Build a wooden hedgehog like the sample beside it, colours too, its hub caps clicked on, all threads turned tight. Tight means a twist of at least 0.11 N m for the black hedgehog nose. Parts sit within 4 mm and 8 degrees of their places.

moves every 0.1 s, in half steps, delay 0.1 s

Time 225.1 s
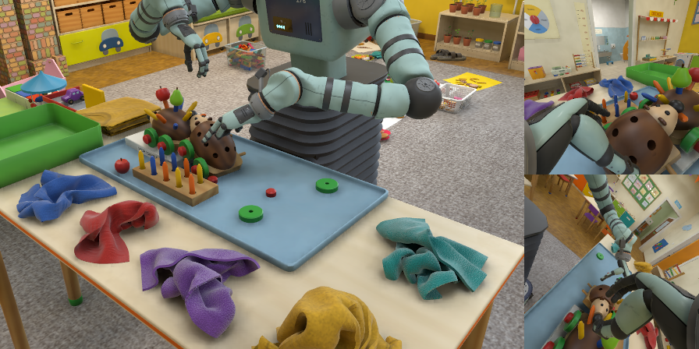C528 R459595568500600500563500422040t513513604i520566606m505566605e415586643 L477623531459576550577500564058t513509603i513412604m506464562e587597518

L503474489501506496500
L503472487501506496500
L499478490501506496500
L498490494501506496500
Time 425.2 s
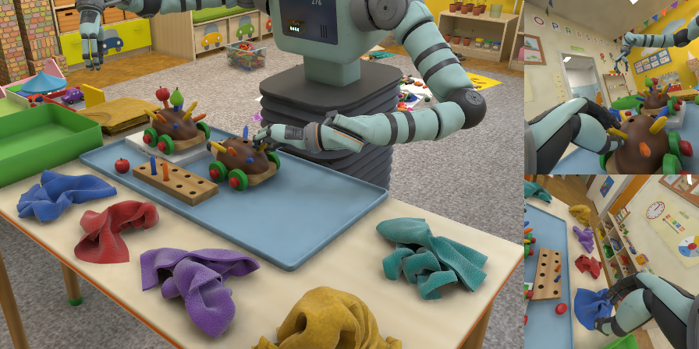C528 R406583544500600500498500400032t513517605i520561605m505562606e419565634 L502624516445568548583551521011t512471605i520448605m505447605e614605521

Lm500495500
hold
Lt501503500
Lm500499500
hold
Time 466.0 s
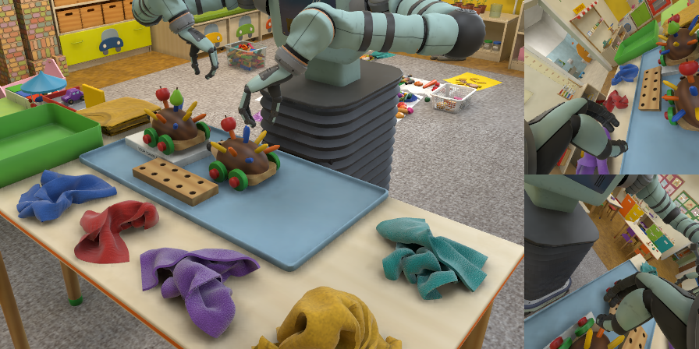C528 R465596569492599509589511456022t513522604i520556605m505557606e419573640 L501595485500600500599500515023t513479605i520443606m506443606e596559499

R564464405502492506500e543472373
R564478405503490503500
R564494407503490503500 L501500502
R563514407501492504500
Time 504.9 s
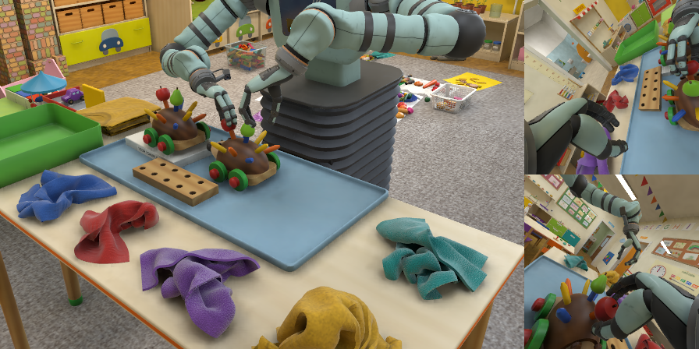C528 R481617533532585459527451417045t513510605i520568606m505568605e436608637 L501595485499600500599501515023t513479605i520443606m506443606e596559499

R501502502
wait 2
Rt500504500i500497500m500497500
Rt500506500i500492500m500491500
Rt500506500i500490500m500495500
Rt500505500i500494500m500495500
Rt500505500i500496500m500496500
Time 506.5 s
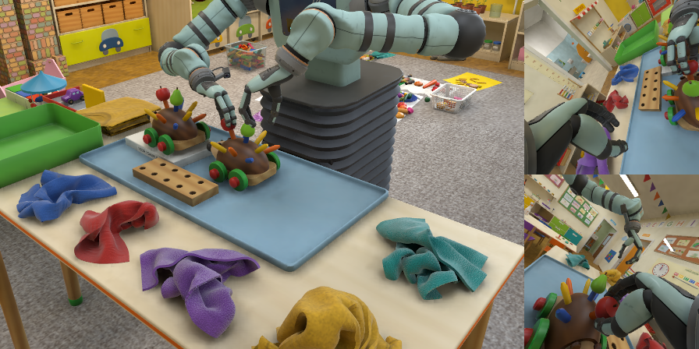C528 R481617533532588464528455415030t513517604i521559606m505560605e435606636 L501595485499600500599501515023t513479605i520443606m506443606e596559499

R502498499516496504500
R500498500511496503500
R500500500507498502500
R502502501
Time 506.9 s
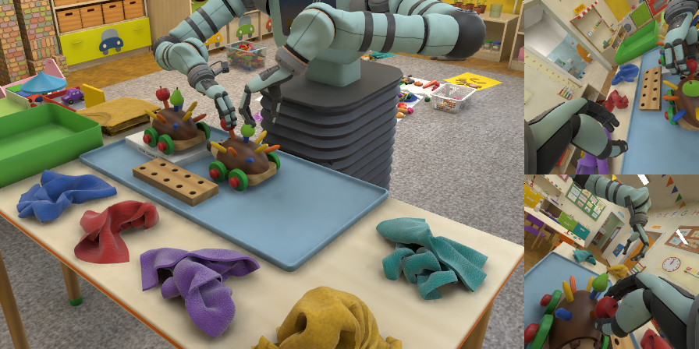C528 R481616533530592474532464412030t512517605i521559606m505560605e433601631 L501595485499600500599501515023t513479605i520443606m506443606e596559499

hold
R501502502
R501502502
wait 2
R501504504
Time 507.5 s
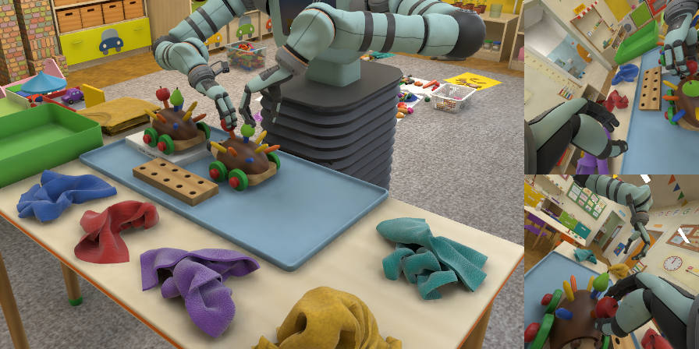C528 R481617533530592474532465412030t512517605i521559606m505560605e433601630 L501595485499600500599501515023t513479605i520443606m506443606e596559499

R503504503t502508499i499495499
hold
hold
hold
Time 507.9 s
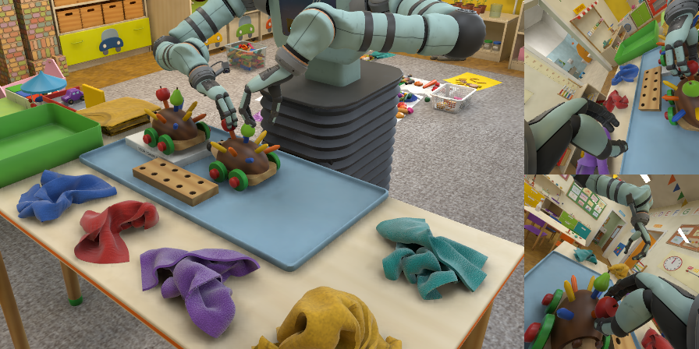C528 R481617533530592474532465412030t513517605i521559606m505560605e433601630 L501595485499600500599501515023t513479605i520443606m506443606e596559499

Rt500504500i499498500m500498500
Rt499500500i501500500m500500501
R501502502t500499500i500501500m500501500
Rt500498500i500502500m500502500
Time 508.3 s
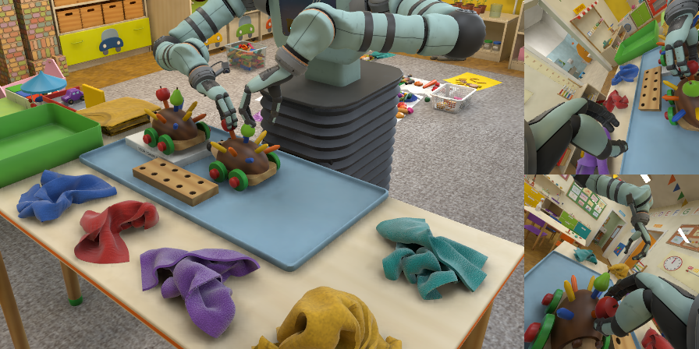C528 R481617533530592474532465412031t513516605i521559606m505560606e433601630 L501595485499600500599501515023t513479605i520443606m506443606e596559499

Rt500498500i500503500m500503500
Rt500497500i500503500m500503500
Rt500494500i500509500m500507500
Rt500495500
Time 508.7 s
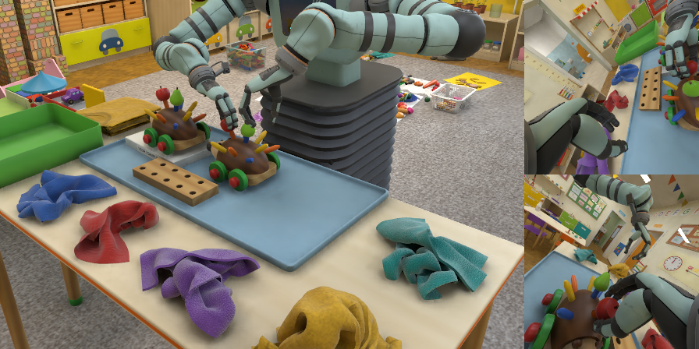C528 R481617533530592474532465412037t513513605i521563606m506563606e433601630 L501595485499600500599501515023t513479605i520443606m506443606e596559499

Rt500497500i499505500
hold
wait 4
R499496504
R495488505
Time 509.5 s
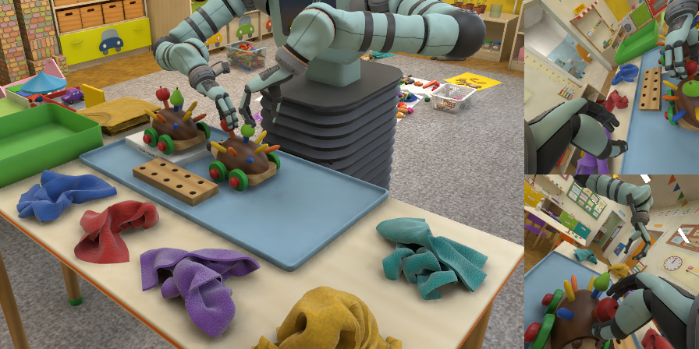C528 R481617533530592474532465412047t512509605i520569606m506569606e433601630 L501595485499600500599501515023t513479605i520443606m506443606e596559499

R487480505
R476476504501498504500
R456476497504494509500
R437478488507488513500
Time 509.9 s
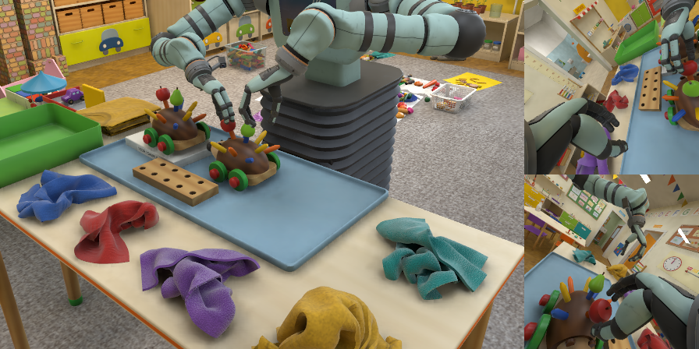C528 R478613533529592475533466412047t512509605i520569606m506569606e431597631 L501595485499600500599501515023t513479605i520443606m506443606e596559499

R417482476511484518500
R403488468514482521500
R395492463515482525500
R397494463515480525500
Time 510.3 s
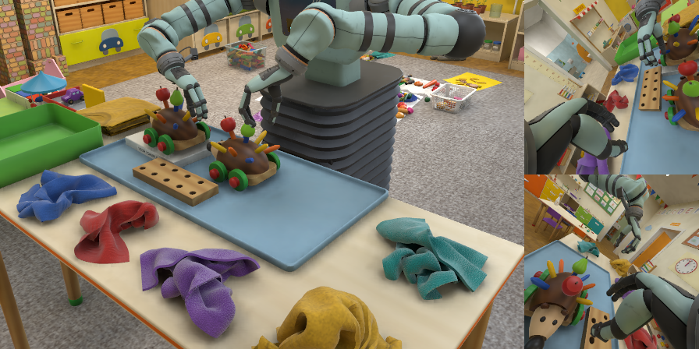C528 R460609529520597486546478414047t512509605i520569606m506569606e427586625 L501595485499600500599501515023t513479605i520443606m506443606e596559499

R408496466514482523500
R425496472511486520500
R445498481508490516500
R464500491505494511500
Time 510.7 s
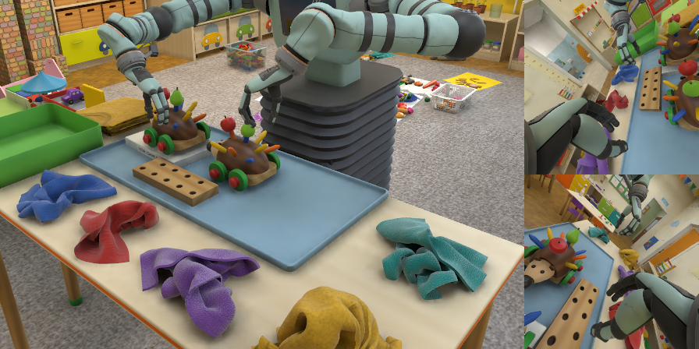C528 R439608521505600498560495420047t512509605i520569606m506569606e431576611 L501595485499600500599501515023t513479605i520443606m506443606e596559499

R482502496
R496502501
R501500504499500502500
hold
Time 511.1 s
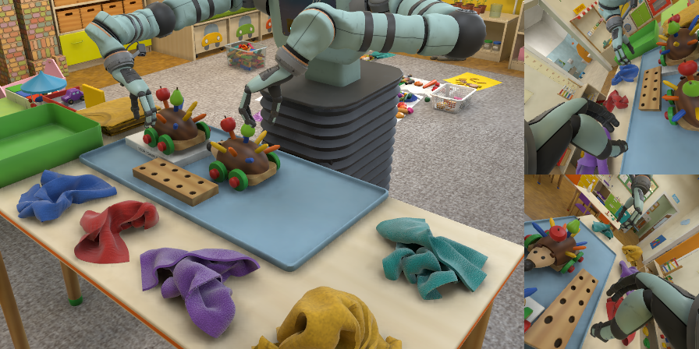C528 R434608519501600500562500422047t512509605i520569606m506569606e433573607 L501595485499600500599501515023t513479605i520443606m506443606e597559499

R501502502500500500500
R501502502
hold
hold
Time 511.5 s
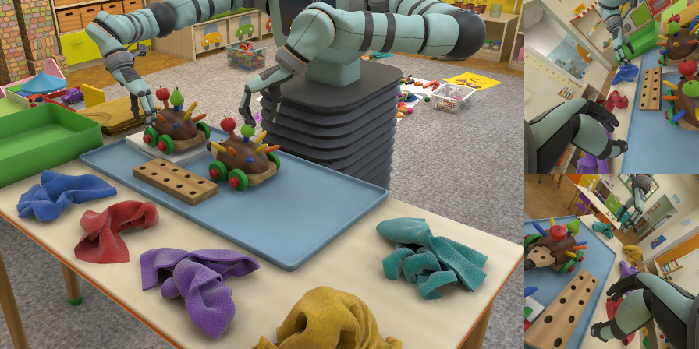C528 R434608519500600500562500422047t512509605i520569606m506569606e433573607 L501595485499600500599501515023t513479605i520443606m506443606e597559499

hold
hold
hold
hold
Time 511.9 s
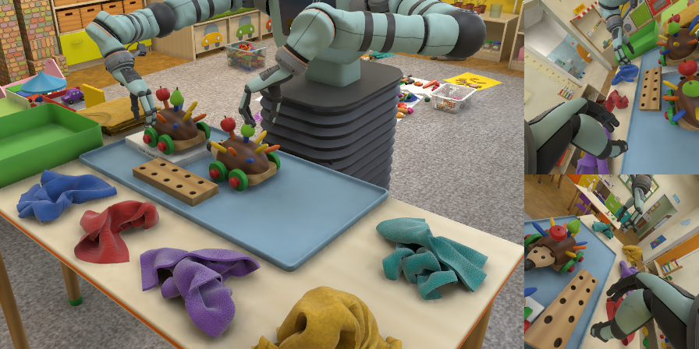C528 R434608519500600500562500422047t512509605i520569606m506569606e433573607 L501595485499600500599501515023t513479605i520443606m506443606e597559499

hold
hold
hold
hold
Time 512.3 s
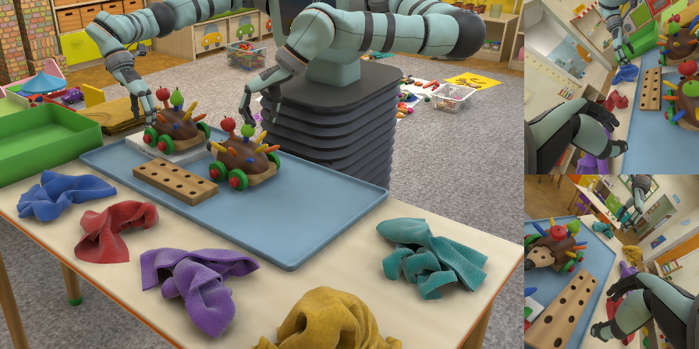C528 R434608519500600500562500422047t512509605i520569606m506569606e433573607 L501595485499600500599501515023t513479605i520443606m506443606e597559499

done
